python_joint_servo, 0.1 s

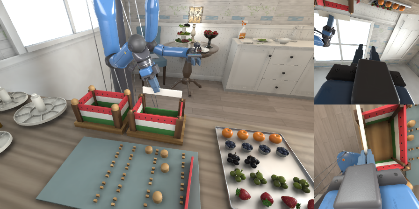R joints 19 -10 133 14 -105 -32, 409 -271 182, 36 12 -92, 33 -94 0, 7. L joints 22 -13 101 90 -80 89, 452 130 201, 54 -84 0, 84 54 0, 24. Torso joints 764. Base. Camera 768 -806 539, -46 68 -57, 83 55 -1
right.servo_j([0.325, -0.168, 2.324, 0.244, -1.829, -0.557])
right.gripper.move(0.007)
left.servo_j([0.387, -0.223, 1.770, 1.573, -1.391, 1.546])
left.gripper.move(0.024)
torso.move(0.764)
base.move(0.000, 0.000, 0.000)

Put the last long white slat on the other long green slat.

right.servo_j([0.318, -0.191, 2.320, 0.244, -1.805, -0.567])
right.gripper.move(0.000)
left.servo_j([0.385, -0.222, 1.769, 1.573, -1.390, 1.547])
